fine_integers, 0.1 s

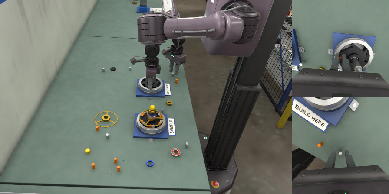R 228 -160 34, 0 0 -100, 67 -75 0, 29. L 360 20 54, -1 0 -100, 3 -100 0, 9. Base. Camera 377 1003 762, 0 -78 -62, -100 -4 5
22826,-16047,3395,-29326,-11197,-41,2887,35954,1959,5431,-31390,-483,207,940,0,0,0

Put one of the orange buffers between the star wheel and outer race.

22806,-16052,3115,-29329,-11212,-48,2887,35955,1980,5336,-31393,-487,214,711,8,4,0
